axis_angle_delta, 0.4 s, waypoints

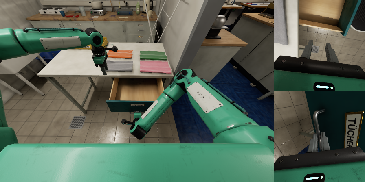R 434 -5 716, 78 0 -63, 63 0 78, 10. L 618 211 987, 0 0 -100, -100 1 0, 36. Base. Head 0 52. Camera 132 2 1386, 62 0 -79, 0 -100 0

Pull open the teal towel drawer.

right position: -1.4 -0.1 -0.1; rotation: -0.43 0.90 -0.08 0.4; gripper: 0.0
left position: 0.0 0.0 0.0; rotation: 0.74 0.66 0.08 0.1
base: 0.0 0.0 0.0
head: 0.1 0.0
